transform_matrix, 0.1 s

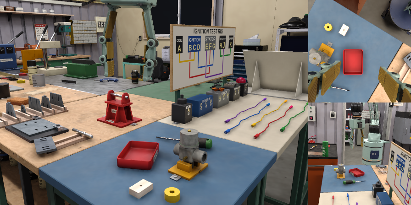R 736 -345 274, -3 6 -100, -37 93 7, 96. Camera 273 -836 359, 73 63 -25, 65 -76 -1
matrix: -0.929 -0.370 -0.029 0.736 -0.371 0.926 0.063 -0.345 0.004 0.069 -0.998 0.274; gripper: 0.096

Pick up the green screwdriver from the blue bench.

matrix: -0.790 -0.613 -0.024 0.786 -0.612 0.784 0.103 -0.366 -0.044 0.096 -0.994 0.248; gripper: 0.062
